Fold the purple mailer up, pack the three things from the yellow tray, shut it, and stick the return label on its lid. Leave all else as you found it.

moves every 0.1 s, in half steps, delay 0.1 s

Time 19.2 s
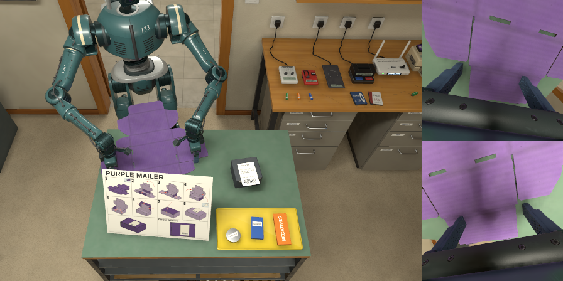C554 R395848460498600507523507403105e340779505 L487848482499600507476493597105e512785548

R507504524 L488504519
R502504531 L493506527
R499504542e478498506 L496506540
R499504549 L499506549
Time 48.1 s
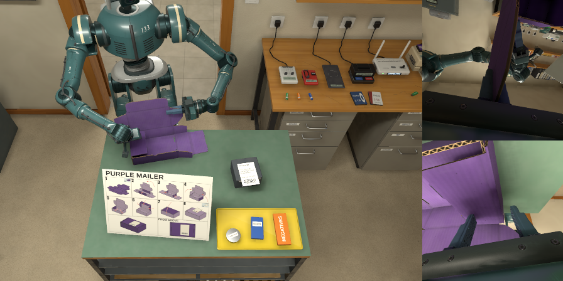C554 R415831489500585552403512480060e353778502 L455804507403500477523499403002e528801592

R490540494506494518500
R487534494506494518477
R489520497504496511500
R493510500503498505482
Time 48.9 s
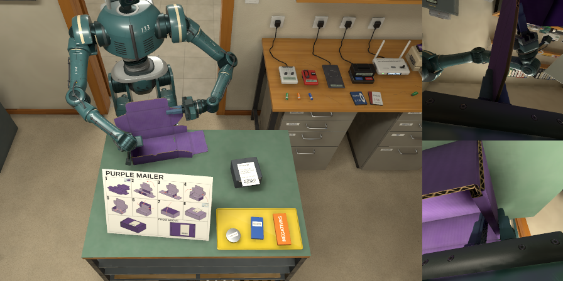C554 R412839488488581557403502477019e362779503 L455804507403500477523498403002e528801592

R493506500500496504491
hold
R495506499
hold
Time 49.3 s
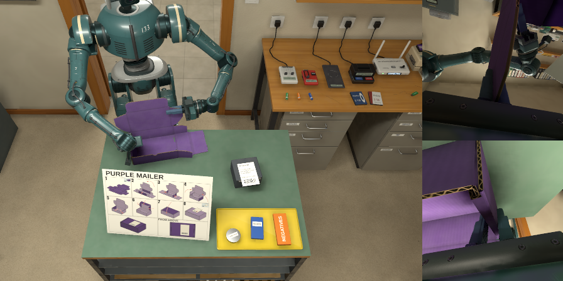C554 R412839488488581558403502477017e362779503 L455804508403500477523498403002e528801592

hold
R493512500
R493516500
R493522500
R495528499
R493534500
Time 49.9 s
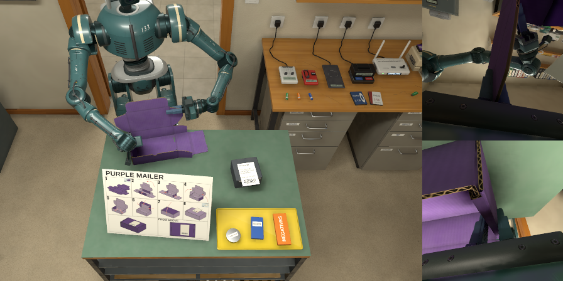C554 R412839488488581558403502477017e362779503 L455804508403500477523498403002e528801592

R493540500
R492546498
R492550498
R492550498
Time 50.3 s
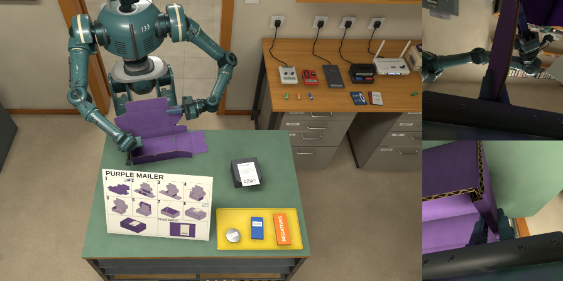C554 R412839488488580558403502476018e363779503 L455804508403500477523498403002e528801592

R493548500496500505500
hold
hold
R497524499499500503500
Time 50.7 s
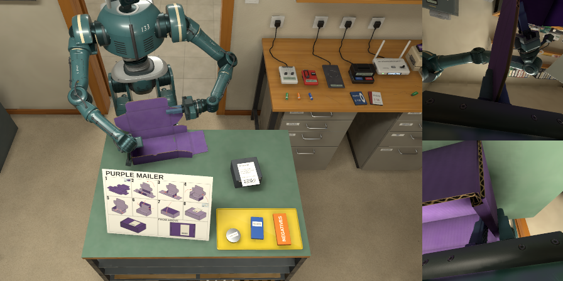C554 R412840488488580558403502477018e364780503 L455804508403500477523498403002e528801592

R502508499500500500505
R503504498
R503502498500500500510
hold
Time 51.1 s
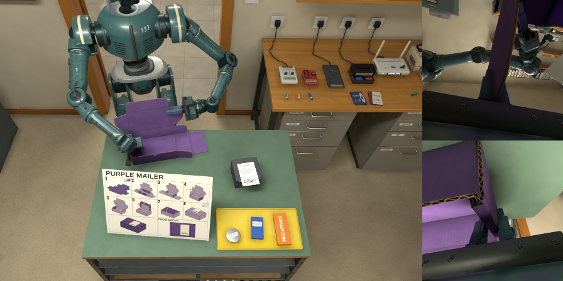C554 R412840488488580558403502477022e363780503 L455804507403500477523499403002e528801592

R501500497500500500483
R499500498
R499498498500500500476
hold
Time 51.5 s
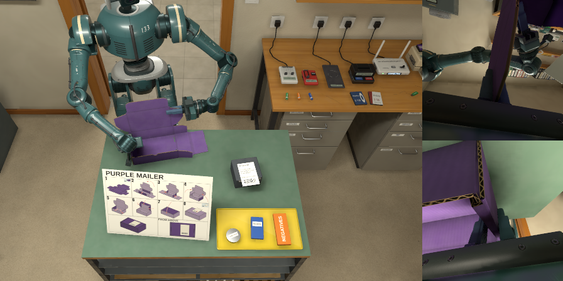C554 R412840488488580558403502477018e363780503 L455804507403499477523499403002e528801592

R504498500500498500494
R508498502500498500500
R508498502500498500508
R508498502501500497500
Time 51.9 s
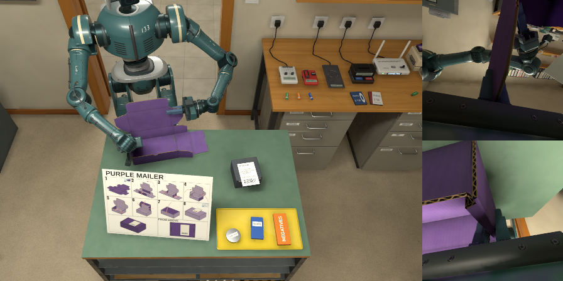C554 R412839488487580558403501477015e363779503 L455804507403499477523499403002e528801592

R502502499
R502508499
R502512499500500500497
R502518499500500500509
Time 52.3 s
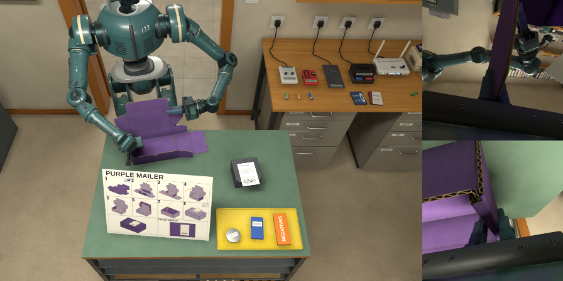C554 R412840488488581558403502477019e363780503 L455804507403500477523499403002e528801592

R502520499
R502522499
R502524499
R502528499
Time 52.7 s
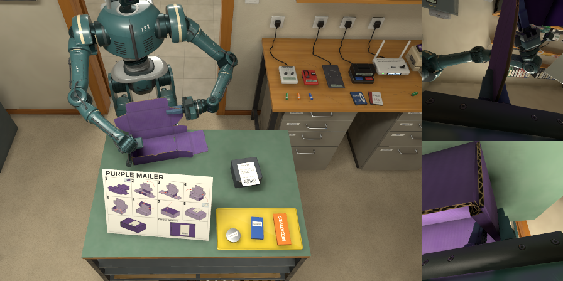C554 R412842488489581557403502477020e363780504 L455804508403500477523498403002e528801592

R500530500
hold
R499526503
hold
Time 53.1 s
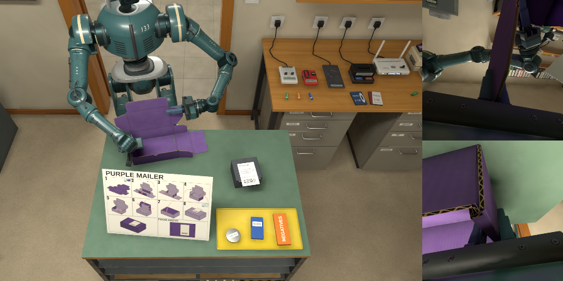C554 R413843488489583555403503477020e363781504 L455804508403500477523498403002e528801592

hold
R499526503511498503490
R499528503
R499530503
R499532503
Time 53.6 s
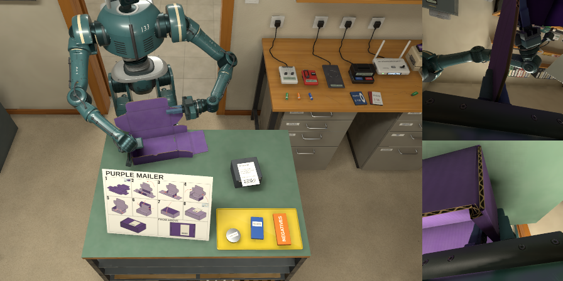C554 R413843488489583554403502477019e363781504 L455804508403500477523498403002e528801592

hold
hold
R500534504
R500536504
hold
R500538504
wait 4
R500538504511500503504
hold
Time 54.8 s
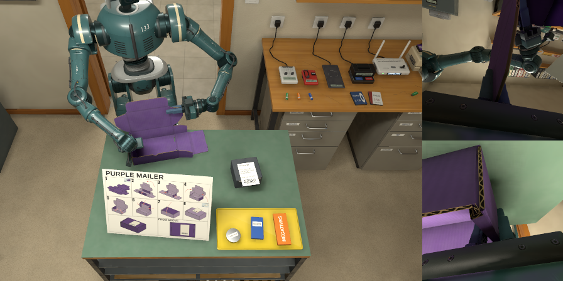C554 R413843488489583554403502477018e363781504 L455804508403500477523498403002e528801592

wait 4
R501526502508500502490
R501514502505500501500
R503500501503500501500
R504490500e501488497
R507486500503502501493
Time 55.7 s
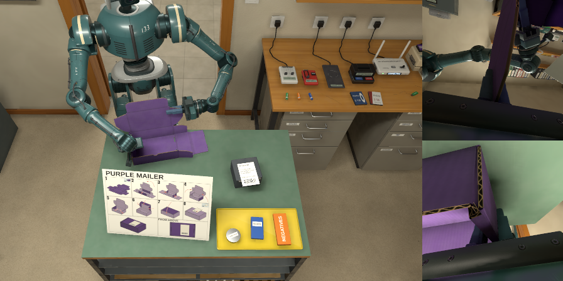C554 R412843487489584553403503476013e361780503 L455804507403499476524499403002e528801592

R508488502503500501494
R509490504504500500495
R509492504506500499495
R509492504505500497495
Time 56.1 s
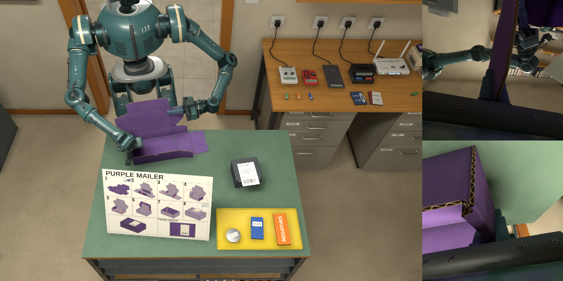C554 R412842487488584552403500477010e361779503 L456804507403498476524499403002e528801592

R509494504
R509498504
R509502504
R509506504
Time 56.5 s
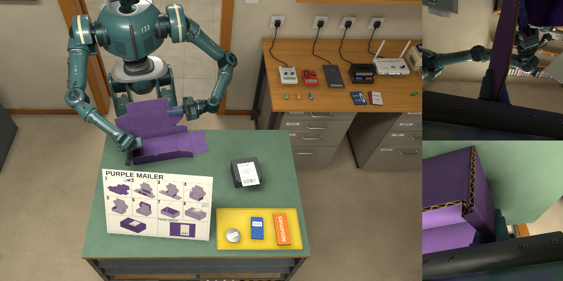C554 R412842487488584553403500477009e361779503 L455804507403498476524499403002e528801592

R509510504
R509514504
R509520504
R509526504
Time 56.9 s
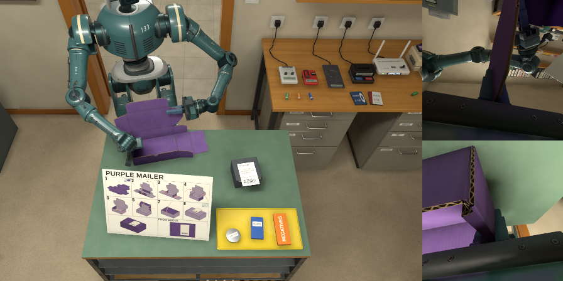C554 R412843487488584553403500477009e362780503 L455804508403499476524498403002e528801592

R509532504
R509534504
hold
hold
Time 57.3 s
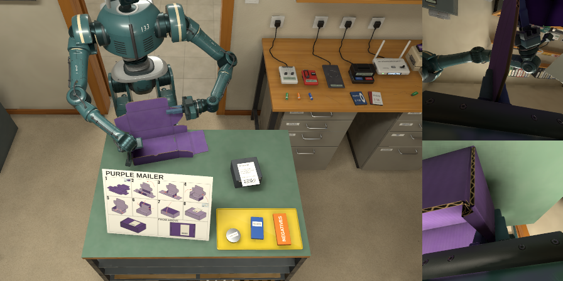C554 R412843487487584552403500477009e363780504 L455804508403499476524498403002e528801592

hold
hold
R509534504
R509536504
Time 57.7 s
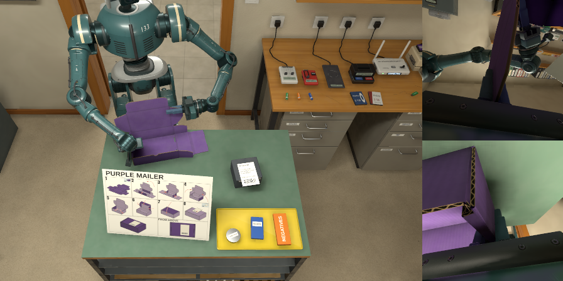C554 R412843487487584552403500476009e363780504 L455804508403499476524498403002e528801592

hold
R509538504
hold
hold
hold
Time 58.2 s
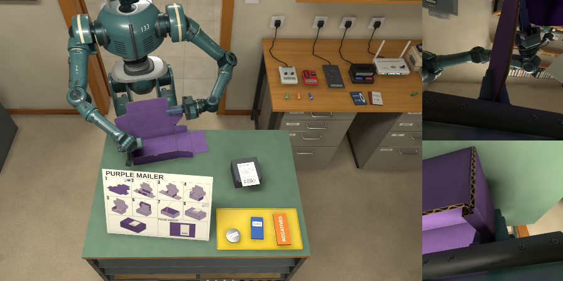C554 R412843487487584552403500477009e363780504 L455804508403499476524498403002e528801592

hold
R506526503 L500512496502500499512
R504516502 L502508496500500500522
R502514503 L512498500
L526492508500500500512
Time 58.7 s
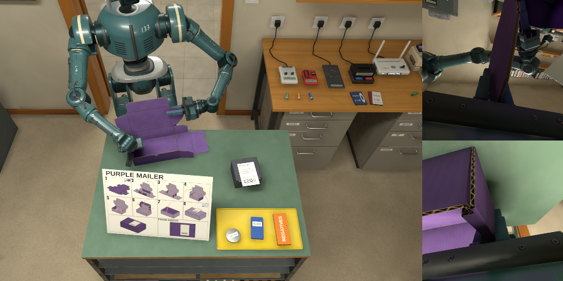C554 R412843487489584553403501477009e362780503 L455805508403500476524498403016e528801592

L553496515500500500500
L581500520
L594502521e510490533
L587502521495500499500e502500527
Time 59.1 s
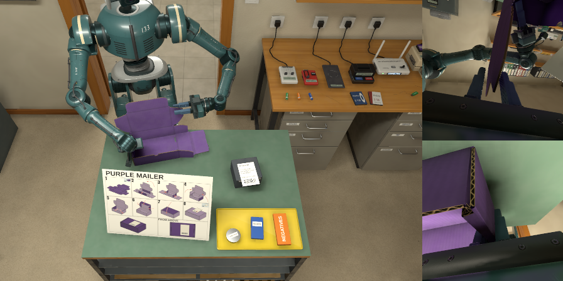C554 R412843487489584553403502477009e361780504 L469804511403500476524498403028e531797599

L553510515478504490500
L518514508461508481500
L501516506452510477500
L500516504449512477496
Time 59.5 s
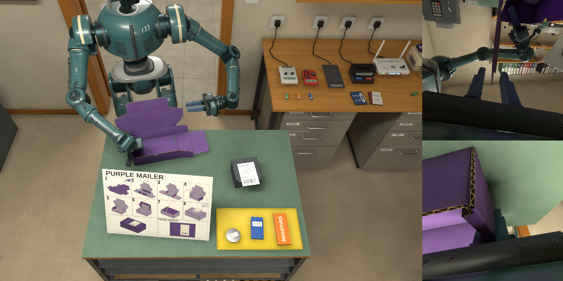C554 R412843487489584553403502477009e361780504 L478805515402503479520481404028e531797600

L501516506449512477500
L500516504449510477495
L500516504449508477500
L502514503449510477500
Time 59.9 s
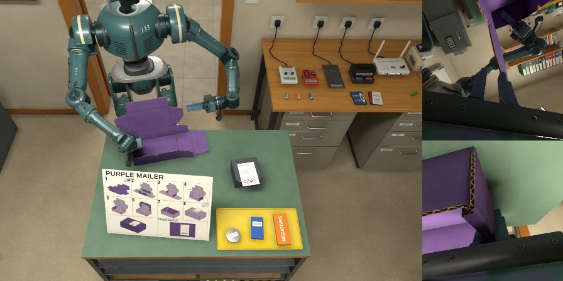C554 R412843487489584553403502477009e361780504 L478809516402514484506444417021e530799599

L503516505451510476500
L502516503451510476496
L502516503449510477500
L504514502449510477500
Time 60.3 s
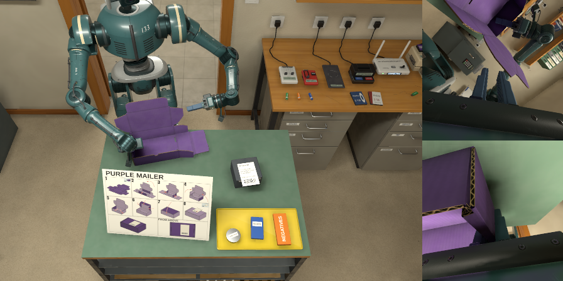C554 R412843487489584553403502477009e361780504 L479812517405525484487418445017e530799600

L504516502449510477500e503496517
L503516501449510477496
L501516502452514477500
L499516503455520478500
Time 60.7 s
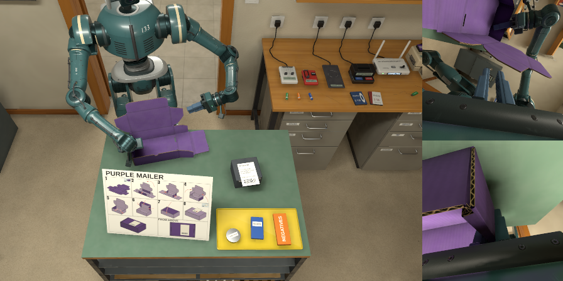C554 R412843487489584553403502477009e361780504 L480815518409535480468407482013e530799603

L498516504455524478500
L497518502455526478496
L498520501456528480500
L498520501457528479500
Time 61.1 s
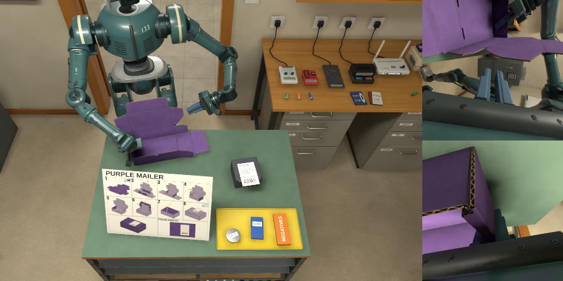C554 R412843487489584553403502477009e361780504 L479818519412544482453414520009e529801603

L498520501456528477500
L497518502456528477500
L497518502457528479500
L497520502457528479491
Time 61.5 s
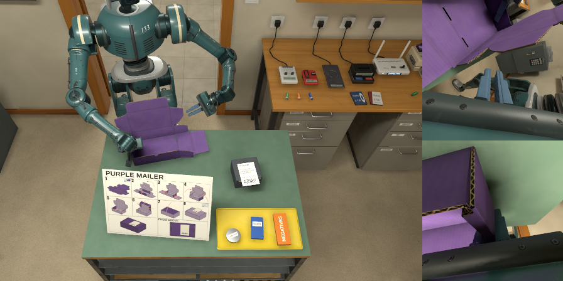C554 R412843487489584553403502477009e361780504 L479822520416553485449435557009e528802602

L498520501456528480500
L497518499455528478500
L497518499456528477500
L495520499457530479500
